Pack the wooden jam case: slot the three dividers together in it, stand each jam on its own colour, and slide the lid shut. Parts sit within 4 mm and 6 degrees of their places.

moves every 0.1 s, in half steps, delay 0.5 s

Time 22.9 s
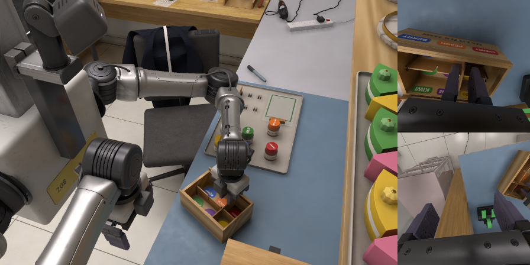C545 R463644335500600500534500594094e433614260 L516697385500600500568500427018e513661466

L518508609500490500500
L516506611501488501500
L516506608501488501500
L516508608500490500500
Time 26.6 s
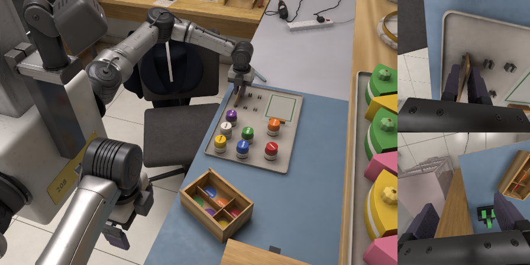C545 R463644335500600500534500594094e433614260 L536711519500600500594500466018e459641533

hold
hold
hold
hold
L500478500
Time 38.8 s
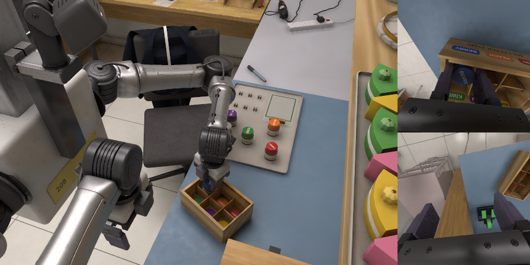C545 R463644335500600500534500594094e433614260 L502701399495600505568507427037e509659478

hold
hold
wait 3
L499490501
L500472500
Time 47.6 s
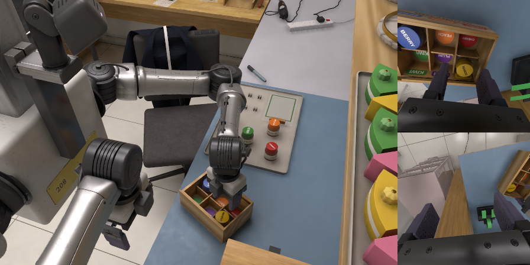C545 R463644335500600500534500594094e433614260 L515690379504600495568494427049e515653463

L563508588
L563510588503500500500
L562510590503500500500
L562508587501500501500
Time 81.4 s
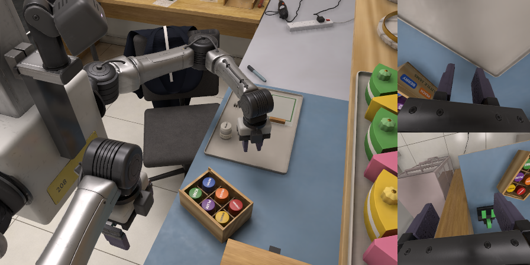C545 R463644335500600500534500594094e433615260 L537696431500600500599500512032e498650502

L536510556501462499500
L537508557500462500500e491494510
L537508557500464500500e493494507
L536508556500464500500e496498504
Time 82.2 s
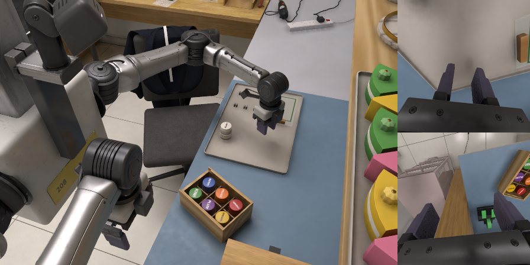C545 R463644335500600500534500594094e433615260 L553700456500600500577500563032e492650509

L531508546500470500500
L523506534500476500500
L514504520501486499500
L505502510501494499500
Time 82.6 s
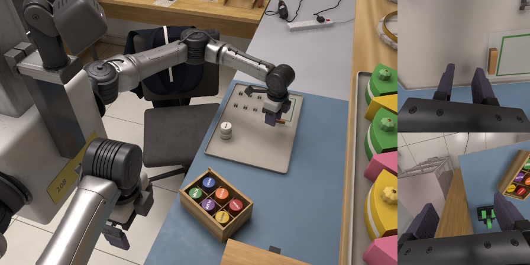C545 R463644335500600500534500594094e433615260 L561702468500600500557500582032e491650510

hold
hold
hold
L500512500
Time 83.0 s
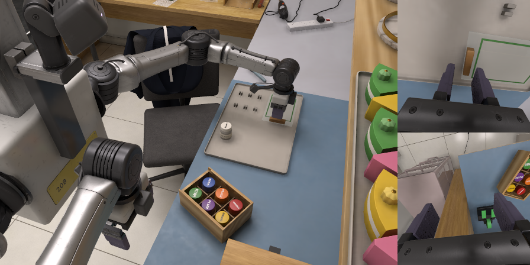C545 R463644335500600500534500594094e433614260 L568704478499600500536500593032e492651509

L500524500
L500536500
L500540500
L500536500
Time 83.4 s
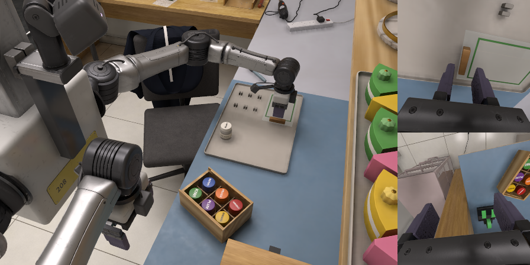C545 R463644335500600500534500594094e433614260 L568704480500600500534500594032e492651509

L500528500500500500468
L500516500
L500508500
hold
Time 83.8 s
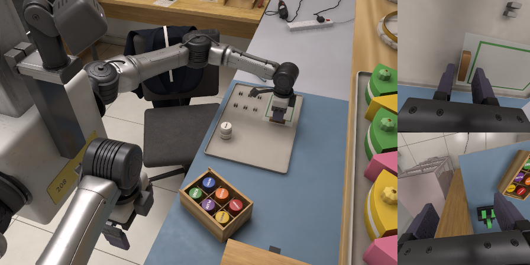C545 R463644335500600500534500594094e433614260 L568710480500600500534500594032e493653508

hold
hold
hold
hold
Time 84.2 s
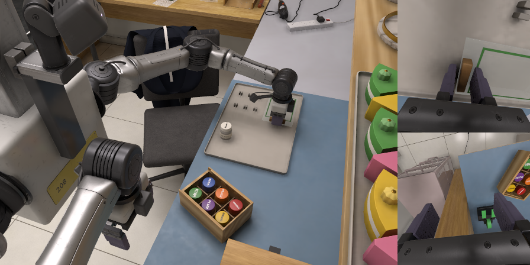C545 R463644335500600500534500594094e433614260 L568715480500600500534500594022e493655507

R500498500 L500496500
R500490500e497486500 L500490500e500486500
R500480500e497476500 L500480500e500476500
R500472500e500468500 L503470500e500468500
R500464500e500462500 L501462499e500462500
R500454500e500458500 L500454500e499458501
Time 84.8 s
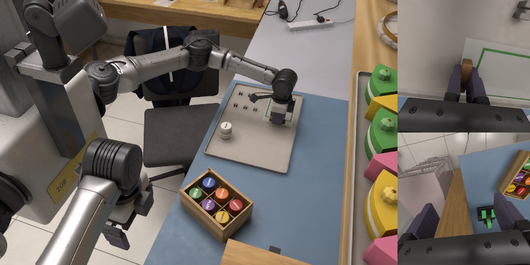C545 R463644335500600500534500594094e433614260 L568715480500600500534500594013e493655507

R500448500e501456501 L500450500e499456501
R500448500e501454501 L500448500e499454501
R501454501e500454500 L500452500e500454500
R501460501e500456500 L501458501e500456500
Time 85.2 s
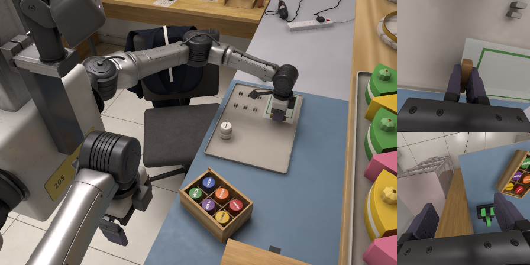C545 R463640335500600500534500594094e433610260 L568711480500600500534500594013e493651507

R500460500e500458500 L501460501e500458500
R500458500e500458500 L500458500e500458500
R500456500e500458500 L500456500e499458501
R500460500e500460500 L500458500e499460501
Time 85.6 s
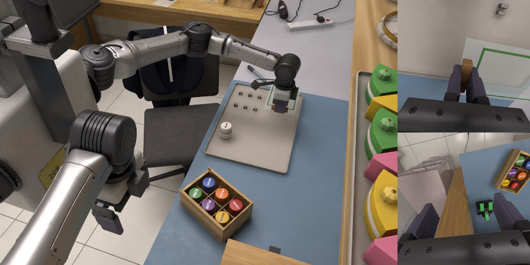C545 R463628335500600500534500594094e433600261 L568699479500600500534500594013e493641508

R500464500e500462500 L500462500e500462500
R500460500e500460500 L500460500e500460500
R500460500e500460500 L500460500e500460500
R500460500e500460500 L500460500e500460500
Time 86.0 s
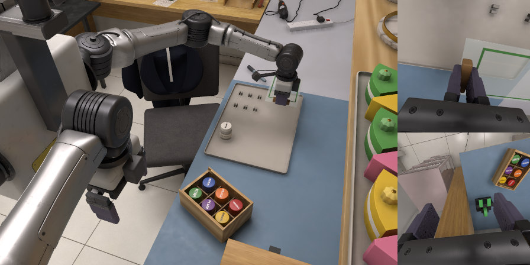C545 R463619335500600500534500594094e433591261 L568690480500600500534500594013e493631508

R500460500e500460500 L500460500e500460500
R500462500e500460500 L500462500e500460500
R500460500e500460500 L500460500e500460500
R500462500e500462500 L500460500e500460500
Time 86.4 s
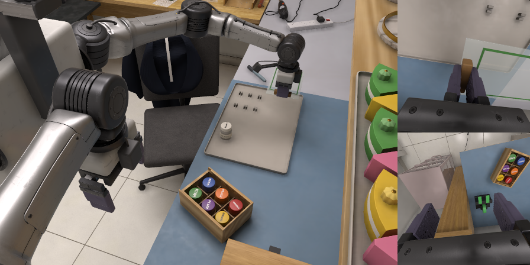C545 R463610335500600500534500594094e433582261 L568681480500600500534500594013e493623508

R500462500e500462500 L501460501e500460500
R500462500e500462500 L501460501e500460500
R500462500e500462500 L500460500e500462500
R500462500e500462500 L500462500e500462500
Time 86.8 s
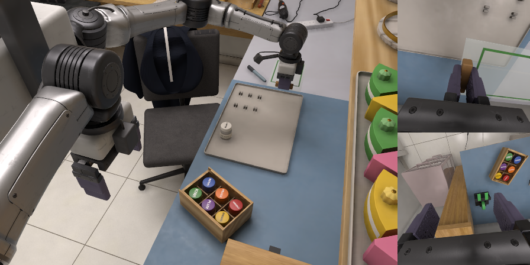C545 R463602335500600500534500594094e433573261 L568672480500600500534500594013e493614508

R500468500e501464499 L500468500e500464500
R500476500e501470499 L500476500e501468499
R500488500e501482499 L500488500e503482500
hold
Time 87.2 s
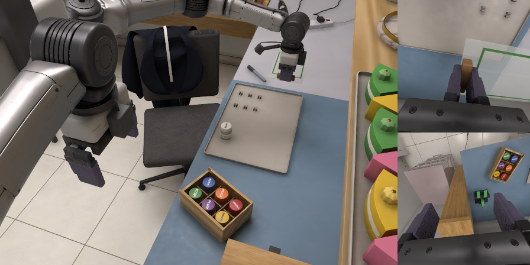C545 R462594335500600500534500594094e432565261 L568665480500600500534500594013e493605508

hold
hold
hold
hold
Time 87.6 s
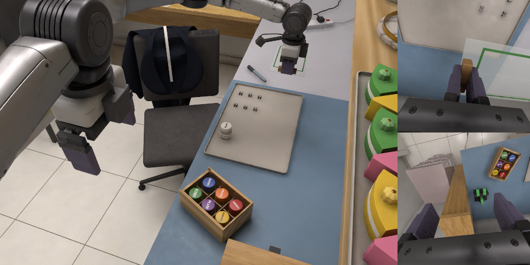C545 R463587335500600500534500594094e433557260 L568657480500600500534500594013e493598507

L487504494500508500500
L469510486500518500500
L449516479500528500500
L436520475500534500500
L430524470500538500500
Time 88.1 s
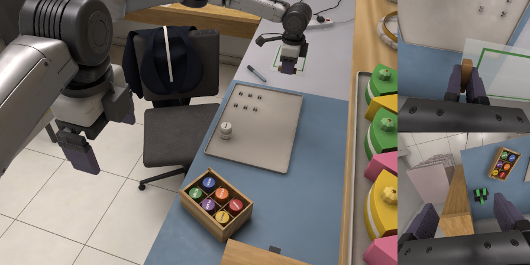C545 R463587335500600500534500594094e433557260 L568657480500600500534500594013e493597507

L429524469500538500500
L430524470500538500500
L429524472500538500500
L427524470499538501500
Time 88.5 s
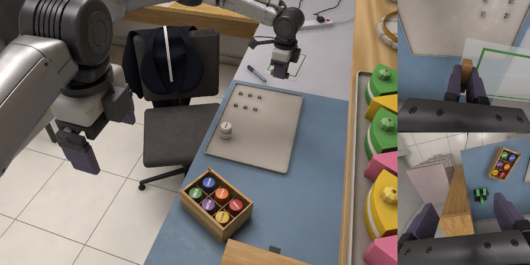C545 R463587335500600500534500594094e433556260 L562660477500600500545500589013e490597511

L430524470499538501500
L430524470500538500500
L430524470500538500500
L429524469500540500500
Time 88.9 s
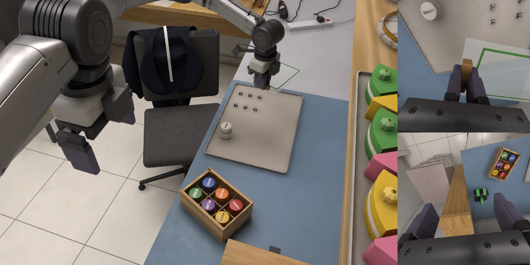C545 R463587335500600500534500594094e433556260 L545666470501600500571499570013e483597517

L430524470500540500500
L430524470500538500500
L429524472500538500500
L430522470500538500500
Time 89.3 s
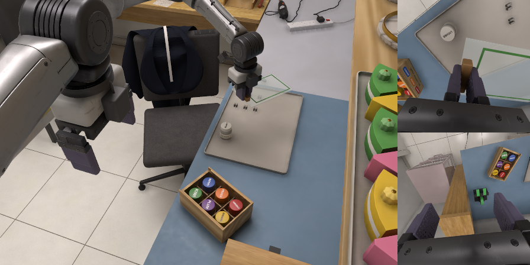C545 R463587335500600500534500594094e433556260 L531670464500600500587500550013e479597520

L430524470500538500500e504508496
L429524469500538500500
L429524469500538500500
L427524470500538500500
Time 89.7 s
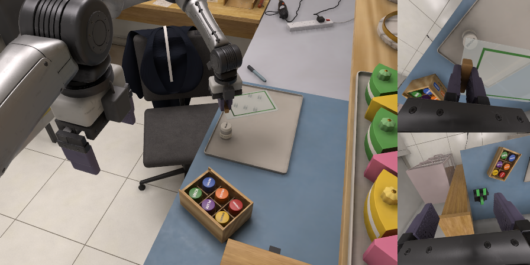C545 R463587335500600500534500594094e433556260 L516676457500600500598500522013e477598522

L430524470500538500500
L430524470500538500500
L429524469500538500500
L429524469500538500500
